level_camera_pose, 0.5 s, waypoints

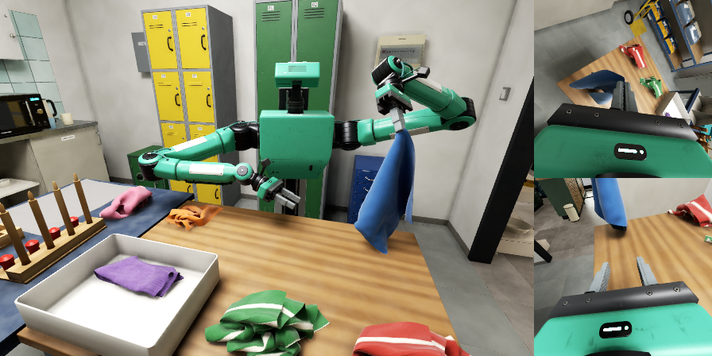R 92 409 781, 85 34 -41, -41 -7 -91, 50. L 373 139 707, -2 71 -71, -83 -40 -38, 2. Base. Camera 516, 0 38 93, 100 0 0
R523602445585534459459493409050 L593535427498571429417460462002 B500500500

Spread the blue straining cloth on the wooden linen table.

R523601445 L593533427498571429417460461000
